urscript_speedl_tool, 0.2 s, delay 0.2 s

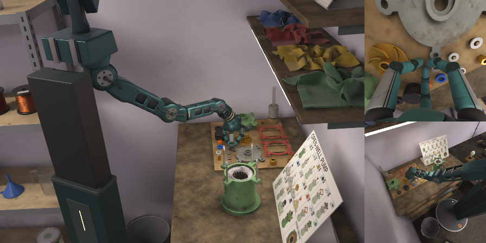R 167 1013 1612, 1 100 1, -95 1 -30, 11, tips 0 -14 152, 10 6 151, -13 7 152. Base. Camera 1041, -4 47 88, 100 8 0

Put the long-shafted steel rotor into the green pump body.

speedl(in_tool([0.000, 0.000, 0.000, 0.00, 0.00, 0.00]), a=5)
rq_move(217)
set_thumb([0.000, 0.000, 0.000])
set_index([0.007, 0.004, 0.001])
set_middle([0.000, 0.000, 0.000])
set_base([0.000, 0.000, 0.00])
